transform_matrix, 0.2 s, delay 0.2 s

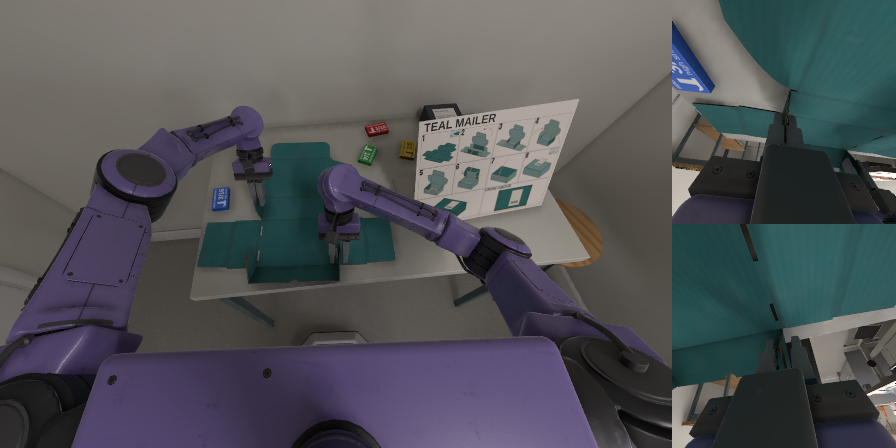R 363 -19 48, -43 2 -90, -3 -100 0, 22. L 547 207 47, -51 0 -86, 0 -100 0, 7. Base. Head -2 61. Camera 116 -2 677, 48 -2 -88, -4 -100 0
right matrix: 0.901 -0.035 -0.432 0.363 -0.032 -0.999 0.015 -0.019 -0.433 0.000 -0.902 0.048; gripper: 0.022
left matrix: 0.863 -0.004 -0.506 0.547 -0.005 -1.000 0.001 0.207 -0.506 0.002 -0.863 0.047; gripper: 0.007
base: 0.000 0.000 0.000
head: -0.038 1.069

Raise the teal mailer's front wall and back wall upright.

right matrix: 0.932 -0.011 0.363 0.344 -0.012 -1.000 -0.001 -0.019 0.363 -0.004 -0.932 0.046
left matrix: 0.864 -0.004 -0.504 0.546 -0.004 -1.000 0.001 0.206 -0.504 0.001 -0.864 0.046; gripper: 0.000
head: -0.035 1.068
